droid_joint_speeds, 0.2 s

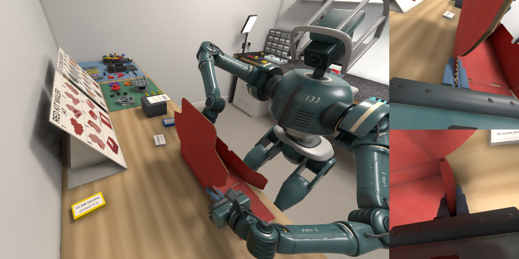R joints 118 33 -124 113 -104 60 84, 500 -137 28, 45 -1 -89, -2 -100 0, 9. L joints 61 36 -60 70 -48 67 -77, 555 84 41, -2 -94 -33, -100 1 2, 2. Torso joints 242. Base. Camera 797 346 535, -43 -68 -59, -86 50 5

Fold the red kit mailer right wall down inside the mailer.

[0.00, 0.00, 0.00, 0.00, 0.01, 0.01, 0.01, 0.96, 0.00, 0.00, 0.00, 0.00, 0.00, 0.00, 0.00, 1.00, 0.000, 0.000, 0.000, 0.00]
